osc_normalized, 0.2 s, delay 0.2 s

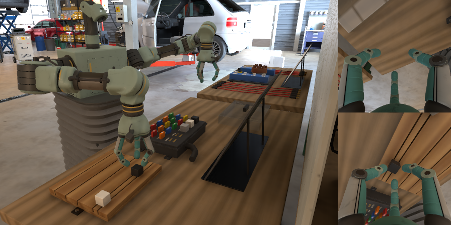R 591 -224 935, 0 0 -100, -97 -24 0, 40, tips 0 -28 147, 24 14 146, -24 14 147. L 360 441 1041, 0 0 -100, 24 -97 0, 71, tips 0 43 146, 37 -22 146, -37 -22 146. Base. Camera 1135 -645 1334, -65 68 -34, 72 69 -1

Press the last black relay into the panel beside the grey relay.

[-0.001, 0.003, -0.059, 0.000, 0.000, 0.000, 0.55, 0.000, 0.028, 0.000, -0.019, -0.012, -0.001, 0.023, -0.014, -0.001, 0.000, 0.000, 0.000, 0.000, 0.000, 0.000, 0.00, 0.000, 0.000, 0.000, 0.000, 0.000, 0.000, 0.000, 0.000, 0.000, 0.000, 0.000, 0.000]
